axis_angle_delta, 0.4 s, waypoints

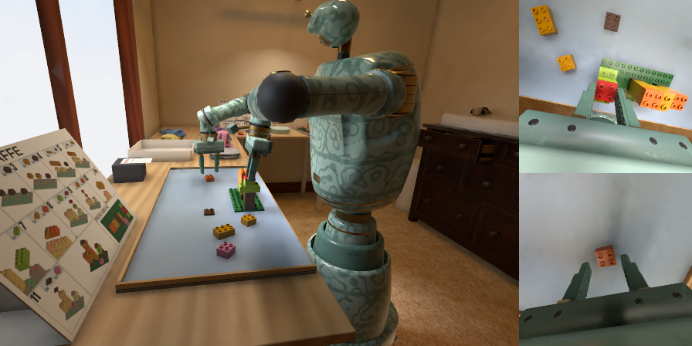R 524 -233 56, 0 0 -100, 96 29 0, 48. L 402 62 124, 17 1 -98, 2 -100 0, 31. Base. Camera 526 848 377, -18 -94 -30, -98 18 3

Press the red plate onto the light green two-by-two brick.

right position: 0.1 0.0 0.0; rotation: 0.01 0.99 0.11 0.1
left position: 0.1 0.0 -0.1; rotation: -0.88 0.48 0.00 0.5; gripper: 4.9
base: 0.0 0.0 0.0
